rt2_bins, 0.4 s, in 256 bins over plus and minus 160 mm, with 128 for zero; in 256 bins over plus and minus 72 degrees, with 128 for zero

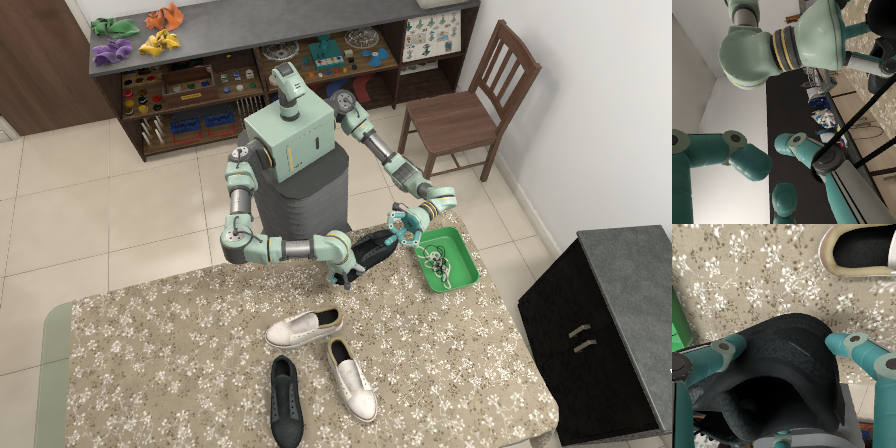R 517 -161 244, -5 20 -98, -84 -54 -7, 87, tips 0 -46 146, 42 25 146, -53 29 146. L 599 -58 431, 1 -100 -1, -28 0 -96, 10, tips 0 -1 146, 16 -10 109, -17 -9 108. Base. Camera 994 -568 1564, -41 32 -85, 64 77 -1

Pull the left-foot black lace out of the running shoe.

0 128 128 128 128 128 128 125 128 128 128 128 128 128 128 128 128 133 129 136 129 129 128 236 128 128 129 128 128 128 128 128 128 128 128 128
